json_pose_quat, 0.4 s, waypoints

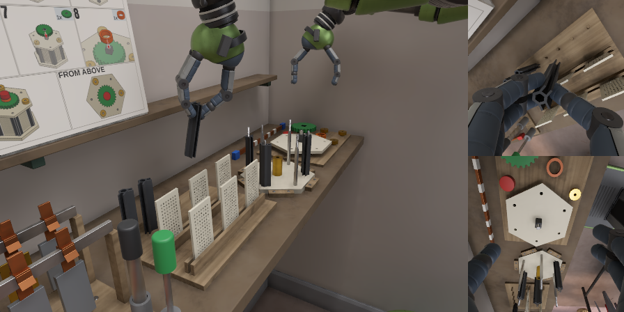R 513 -157 203, -6 21 -98, -96 -28 0, 100, tips 0 -59 145, 12 58 147, -12 57 146. L 519 355 219, 29 23 -93, -54 -76 -36, 3, tips 0 11 146, 12 -9 147, -12 -9 147. Base. Camera 134 777 351, 55 -75 -36, -81 -58 -3
{"right": {"position": [0.513, -0.157, 0.203], "rotation": [0.064, -0.794, 0.598, 0.086], "gripper": 0.100, "thumb": [0.000, -0.059, 0.145], "index": [0.012, 0.058, 0.147], "middle": [-0.012, 0.057, 0.146]}, "left": {"position": [0.519, 0.355, 0.219], "rotation": [0.159, -0.932, 0.308, -0.103], "gripper": 0.003, "thumb": [0.000, 0.011, 0.146], "index": [0.012, -0.009, 0.147], "middle": [-0.012, -0.009, 0.147]}, "base": [0.000, 0.000, 0.000]}

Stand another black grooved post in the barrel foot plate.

{"right": {"position": [0.514, -0.157, 0.202], "thumb": [0.000, -0.058, 0.145], "index": [0.012, 0.058, 0.146], "middle": [-0.012, 0.058, 0.146]}, "left": {"position": [0.466, 0.245, 0.246], "rotation": [0.111, -0.990, -0.085, 0.009], "gripper": 0.000, "thumb": [0.000, 0.000, 0.141], "index": [0.012, -0.001, 0.144], "middle": [-0.012, -0.002, 0.143]}}
